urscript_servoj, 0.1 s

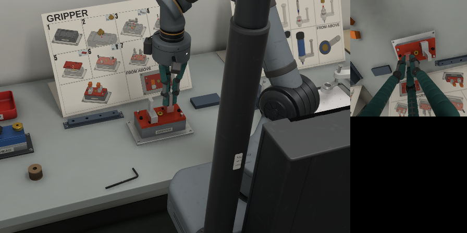R joints 43 -69 27 104 -15 57 -19, 497 48 98, -1 0 -100, -50 87 0, 12. Torso joints 704. Base. Camera -575 488 951, 72 -31 -62, -36 -93 5
servoj([0.7544, -1.2025, 0.4722, 1.8237, -0.2642, 0.9950, -0.3376])
rq_move(231)
set_torso([0.704])
set_base([0.000, 0.000, 0.0000])

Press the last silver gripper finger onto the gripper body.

servoj([0.7576, -1.2058, 0.4827, 1.8294, -0.2580, 0.9758, -0.3313])
rq_move(237)
set_base([0.000, 0.000, 0.0001])
